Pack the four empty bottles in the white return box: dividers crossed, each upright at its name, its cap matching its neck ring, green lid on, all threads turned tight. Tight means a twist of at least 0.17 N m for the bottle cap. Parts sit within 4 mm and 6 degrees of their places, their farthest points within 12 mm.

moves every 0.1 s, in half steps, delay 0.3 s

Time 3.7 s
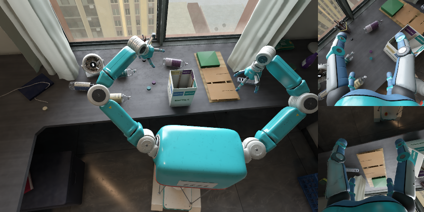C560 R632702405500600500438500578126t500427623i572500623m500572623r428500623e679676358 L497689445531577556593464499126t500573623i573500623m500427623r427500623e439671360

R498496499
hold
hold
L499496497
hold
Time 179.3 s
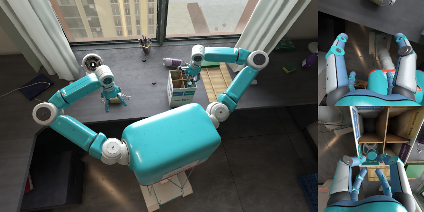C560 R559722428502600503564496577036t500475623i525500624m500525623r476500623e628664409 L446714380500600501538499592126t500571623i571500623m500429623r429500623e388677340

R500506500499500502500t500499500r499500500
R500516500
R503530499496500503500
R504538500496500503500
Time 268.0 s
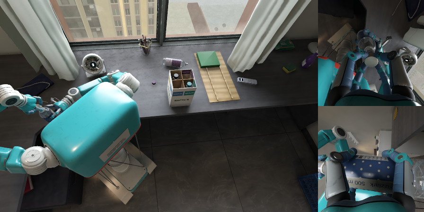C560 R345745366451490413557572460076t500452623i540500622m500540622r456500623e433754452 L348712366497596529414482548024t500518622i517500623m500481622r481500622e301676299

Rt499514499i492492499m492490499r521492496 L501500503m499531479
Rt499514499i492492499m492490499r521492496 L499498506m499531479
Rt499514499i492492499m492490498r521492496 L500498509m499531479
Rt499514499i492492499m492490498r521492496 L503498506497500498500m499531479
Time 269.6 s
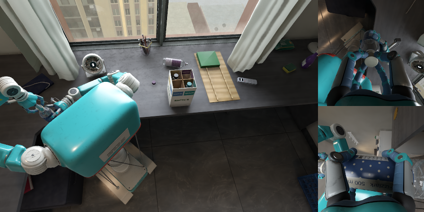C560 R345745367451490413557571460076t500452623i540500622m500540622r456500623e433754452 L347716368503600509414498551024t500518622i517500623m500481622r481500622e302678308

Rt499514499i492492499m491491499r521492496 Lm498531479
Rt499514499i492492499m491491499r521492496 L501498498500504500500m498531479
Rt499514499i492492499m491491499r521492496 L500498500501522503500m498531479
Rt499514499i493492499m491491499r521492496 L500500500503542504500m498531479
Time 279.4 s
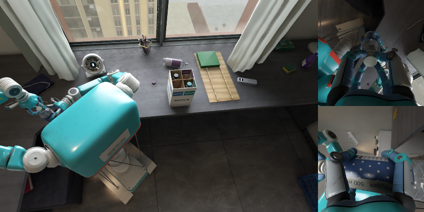C560 R345745367451491413557572460074t500452623i539500622m500539622r456500623e433754452 L347718368503600508404501526024t500517623i519500623m500480623r483500622e309659301

Rt499514499i494492499m491493499r521492496 L503498499504608509500e490520506
R503496499t499514499i494492499m491493499r521492496 L501498498504608509500
Rt499514499i494492500m491493499r521492496 L501498498504606509500i463500472m501537473r532500477
Rt499514499i494492500m491493499r520492496 L501498498504606509500
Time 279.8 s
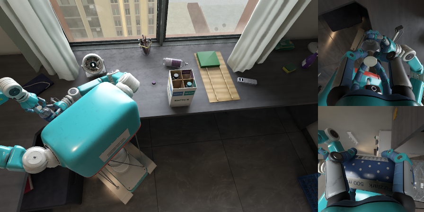C560 R345745367451491413557572460074t500452623i539500622m500539622r456500623e432754452 L347718368503600508451494587024t500517623i519500623m500480623r483500622e307664303

Rt499514499i494492500m491493499r520492496 L501498498502608508500m501537473
R503498499499500502500t499514499i493492499m491493499r520492496 L501498498502608508500m501537473e493520505
Rt499514499i494491499m491493499r520492496 L503498499504606509500m501537473
Rt499514499i494491499m491493499r520492496 L503498499504606509500m502537473
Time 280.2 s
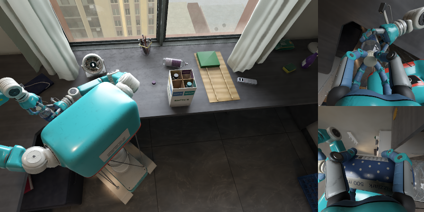C560 R345745367451491413558571460074t500451623i539500622m500538622r456500623e433753452 L347718368503600508529491595024t500517623i519500623m500480623r483500622e304669304

Rt499514499i494491499m491493499r520492496 L500498500505606507500m502537473
Rt499514499i494492499m491493499r520492496 L500498500505606507500m502537473
Rt499514499i494491499m491493499r520492496 L501498498504606509500m502537473e494520506
Rt499514499i494492500m491493499r520492496 L503498499504608509500i463499471m502537473
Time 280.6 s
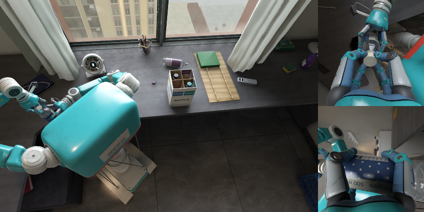C560 R345745367451490413557571459074t500452623i539500622m500538622r456500623e433754452 L347718368502600508589494545024t500517623i519500623m500480623r483500622e303674306

Rt499514499i494492500m491493499r520492496 L503498499504608509500m502537473
Rt499514499i494492499m491493499r520492496 L500498500502606508500m502537473r532499477
Rt499514499i494491499m491493499r520492496 L500498500502606508500m502537473r532499477
R501496498t499514499i494491499m491493499r520492496 L503498499504606509500i463499471m502537473r532499477e497522510
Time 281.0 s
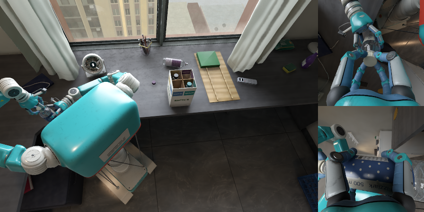C560 R345745367451490413557571459074t500452623i539500622m500538622r456500623e433754452 L347718368503600509595500468024t500517623i519500623m500480623r483500622e301679308

Rt499514499i494491499m491493499r520492496 L503498499505590507500i463499471m502537473r532499477
Rt499514499i494492499m491493499r520492496 L503498499502566505500i463499471m502537473r532499477
Rt499514499i494492499m491493499r520492496 L503498499501538503500t501474483i463499471m502537473r532499477
Rt499514499i494492499m491493499r520492496 L501498498501516503500t501474483i463499471m502537473r532499477
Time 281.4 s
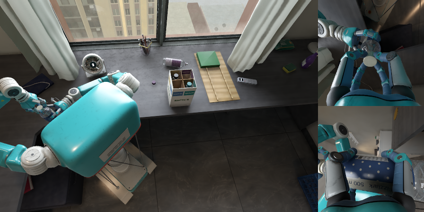C560 R345745367451490413557571459074t500452623i539500622m500538622r456500623e433754451 L347718368503600508543506410024t500517623i519500623m500480623r483500622e301685310

R501498498500500500500t499514499i494492500m491493499r520492496 L501498498500496500500t501474483i463499471m503537473r532499477
Rt499514499i494492500m491493499r520492496 Lt501474483i463499471m503537473r532499477
Rt499514499i494492500m491493499r520492496 Lt501474483i463499471m503537473r532499477
Rt499514499i493492499m491493499r520492496 Lt501474483i463499471m503537473r532499477
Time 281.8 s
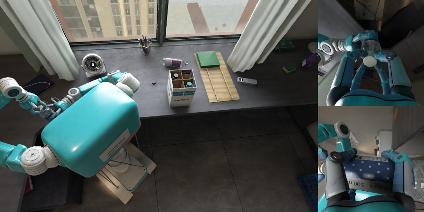C560 R345745367451489414557571459074t500452623i539500622m500538622r456500623e433755451 L347718368503600508512508401024t500517623i519500623m500480623r483500622e300687311

Rt499514499i493492499m491493499r520492496 Lt501474483i463499470m503537473r532499477
Rt499514499i493491499m491493499r520492496 L503496499500502500500t501474483i463499470m503537473r532499477
Rt499514499i494491499m491493499r520492496 L503498499502514501500t501474483i463499470m503537473r532499477e501488494
Rt499514499i494491499m491493499r520492496 L503498499501524503500t501474483i463499471m503537473r532499477e502480492
Rt499514499i494492499m491493499r520492496 L501496498501524503500t501474483i463499471m503537473r532499477
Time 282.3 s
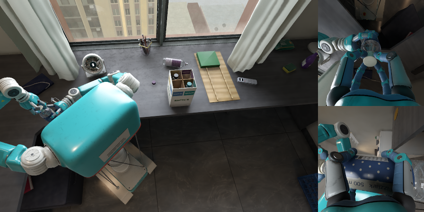C560 R345745367451489414557571459074t500452623i539500622m500538622r456500623e433755451 L347718368503600508516508402024t500517623i519500623m500480623r483500622e300687311

Rt499514499i494492499m491493499r520492496 L501496498500520500500t501474483i463499471m503537473r532499478
Rt499514499i494492499m491493499r520492496 L501498498500512500500t501474483i463499471m503537473r532499478
Rt499514499i494492500m491493499r520492496 L503498499t501474483i463499471m503537473r532499478
Rt499514499i494492500m491493499r520492496 Lt501474483i463499470m503537474r532499478
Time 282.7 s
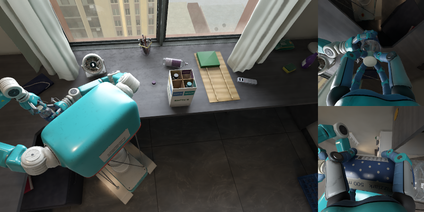C560 R345745367451489414556571459074t500452623i539500622m500538622r456500623e433755451 L347718368503600508501508400024t500517623i519500623m500480623r483500622e301684310

Rt499514499i494492500m491493499r520492496 Lt501474483i463499470m503537473r532499478
Rt499514499i494492499m491493499r520492496 L501498498500502500500t501474483i463499470m503537473r532499478
Rt499514499i494492499m491493499r520492496 L501498498502510501500t501474483i463499470m503537473r532499478
Rt499514499i494492499m491493499r520492496 L503496499502516501500t501474483i463499470m503537473r532499478
Rt499514499i494492499m491493499r520492495 L503496499499514502500t501474483i463499470m503537473r532499478
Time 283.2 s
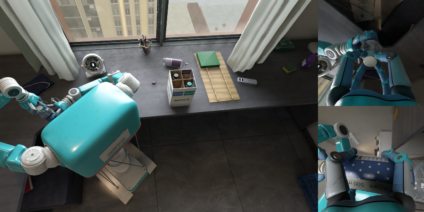C560 R345745367450489414556571459073t500452623i539500622m500538622r456500623e433755451 L347718368503600508498508400024t500517623i519500623m500480623r483500622e301685311

R503496499500496500500t499513499i495492499m491493499r520492495 L501498498499512502500t501474483i463499470m503537473r532499477
Rt499513499i495492500m491493499r520492496 L501498498t501474483i463499470m503537473r532499477
Rt499513499i495492500m491493499r520492496 Lt501474483i464499471m503537473r532499477
Rt499513500i496492500m491494500r520492496 Lt501474483i464499470m503537473r532499477
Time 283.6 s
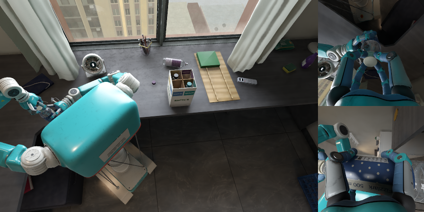C560 R345745367450489414556571458073t500452622i538500622m500538622r457500623e433755451 L347718368503600508490508401024t500517623i519500622m500480623r482500622e301685311

Rt499513500i495492500m491494500r520492496 Lt501474483i463499470m503537473r532499477
R501498498500500500500t499508500i497497500m497496500r513497498 Lt501474483i464499471m503537473r532499477
Rt500502500i499499500m499499500r503499500 Lt501474483i464499471m503537473r532499477
Rt500499500i501500500m500501500r499500500 Lt501474483i464499471m503537473r532499477
Rt500498500i502500500m500502500r498500500 Lt501474483i464499470m503537473r532499477
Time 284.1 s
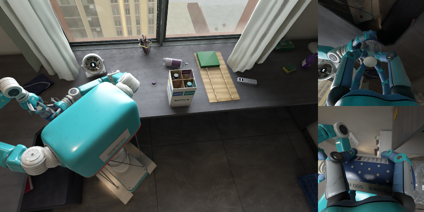C560 R345745367451489414557571459073t500452623i538500622m500538622r457500623e433754451 L347718368503600508488508401024t500517623i519500622m500480623r482500622e301685311

Rt500498500i504500500m500503500r497500500 Lt501474483i464499470m503537473r532499477
Rt500496500i507500500m500507500r495500500 Lt501474483i464499470m503537473r532499477
Rt500487500i521500500m500520500r485500499 Lt501474483i464499471m503537473r532499477
Rt500476499i528500500m500532499r475500498 Lt501474483i464499471m503537474r532499477
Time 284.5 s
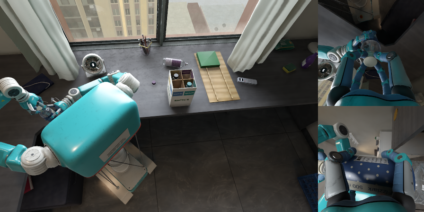C560 R345745367450490414557571459077t500449622i539500622m500540622r455500623e433754451 L347718368503600508488508401024t500517623i519500622m500480623r482500622e301685311

Rt500481500i525500500m500529499r475500498 Lt501474483i463499471m503537473r531499478
Rt500492500i514500500m500515500r487500500 Lt501474483i463499471m504537473r531499478
Rt500501501m500502501r497500501 Lt501474483i463499471m504537473r531499478
Rt500503500m500497501 Lt501474483i463499471m504537473r531499478
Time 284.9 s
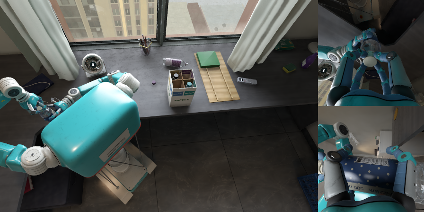C560 R345745367451489414557571459108t500436623i557500623m500557623r441500623e433755451 L347718368503600508487508401024t500517623i519500622m500480623r483500622e301685311

Rt500502500 Lt501474483i463499471m504537473r531499478
Lt501474483i463499471m504537473r531499478
Rr501500500 Lt501474483i463499471m504537473r531499478
Lt501474483i463499471m504537473r531499478
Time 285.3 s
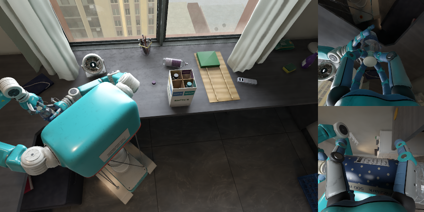C560 R345745367451489414557571459126t500429623i571500623m500571623r428500623e433755451 L347718368503600508487508401024t500517623i519500622m500480623r483500622e301685311

Lt501474483i463499471m504537473r531499478
Lt501474483i463499471m504537473r531499478
Lt501474483i463499471m504537473r531499478
Lt501474483i463499471m504537473r531499478
Lt501474483i463499471m504537473r531499478
Lt501474483i463499471m504537473r531499478
R503498502 Lt501474483i463499471m504537473r531499478
R508498511 Lt501474483i463499471m504537473r531499478
R516500525 Lt501474483i463499470m504537473r531499478
R525502542 Lt501474483i463499470m504537473r531499478
R534504554 Lt501474483i463499470m504537473r531499478
R537506560 Lt501474483i463499470m504537473r531499478
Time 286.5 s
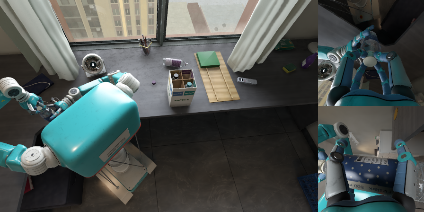C560 R346745368451490414557571459126t500429623i571500623m500570623r429500623e434755452 L347718368503600508487508401024t500517623i519500622m500480623r483500622e301685311

R533504555 Lt501474483i463499470m504537473r531498478
R523502541 Lt501474483i463499470m504537473r531498478
R516500525 Lt501474483i463499470m504537473r531498478
Lt501475483i463499470m504537473r531498478
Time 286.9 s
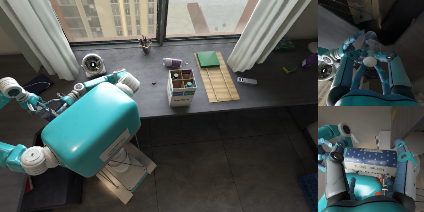C560 R352747379451490414557571459126t500429623i571500623m500570623r429500623e444755457 L347718368503600508487508401024t500517623i519500622m500480623r483500622e301685311

Lt501475483i463499470m504537473r531498478
R501498498 Lt501475483i463499470m504537473r531498478
Lt501475484i463499471m504537474r531498479
R502496501503500502500 L502494501500498500500t501475484i463499471m504537474r531498479
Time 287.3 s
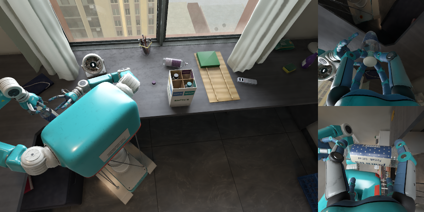C560 R356747385451489414557571459126t500429623i571500623m500570623r429500623e449755459 L347718368503600508487508401024t500517623i519500622m500480623r483500622e301685311

R506488506509500505500 L500484500501492498500t501475484i463499471m504537474r531498479
R513478514520500509500 L499470502499480497500t501475484i463499471m504537473r531498479
R521466523535500515500 L496454503498464499500t501475484i463499471m504537473r531498479
R528458532548500520500 L494444506497452498500t501475484i463499470m504537473r530498479
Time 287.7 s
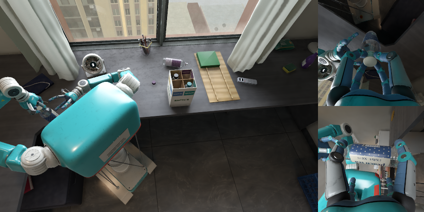C560 R356747385451490413556573460126t500429623i571500623m500570623r429500623e449755459 L347718368503600508488508401024t500517623i519500622m500480623r483500622e301685311

R529456535555496524500 L494444506497444498500t501475484i463499471m504537474r530498479e515446494
R530460533557492525500 L494448506497440496500t501475484i463499471m504537474r530498479e520434486
R530464533558488523500 L494452506497440496500t501475484i463499470m505537473r530498479e520442486
R530466533556486522500 L494458506497442496500t501475484i463499470m505537473r530498479
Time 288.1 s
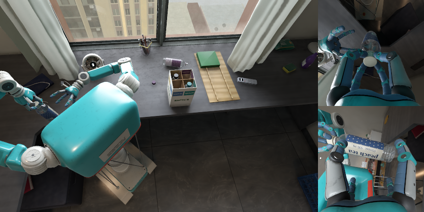C560 R361741391451510413546587484126t500429623i571500623m500570623r429500623e451741469 L346708369503600507517506402024t500517623i519500622m500480623r483500622e302679311

R527468534556482522500e510402519 L494462506497440498500t501475484i463499470m505537473r530498479
R525470533555478520500e509416512 L493464505497440498500t501475484i463499470m505537473r530498479
R526470531554476519500e504428505 L495466504497440498500t501475484i463498470m505537473r530498479
R529470530555472517500 L494468506497440498500t501475484i463498470m505537473r530498479
